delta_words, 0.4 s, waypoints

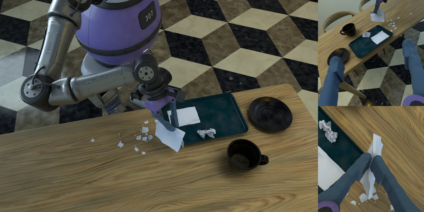R 39 755 473, 37 85 -37, -70 0 -71, 2. L 222 589 949, -26 35 -90, -96 1 28, 100. Camera 892, 0 81 59, 100 0 0

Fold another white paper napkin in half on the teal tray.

R right 49 down 1 away 68 ccw 17 open 3 L right 0
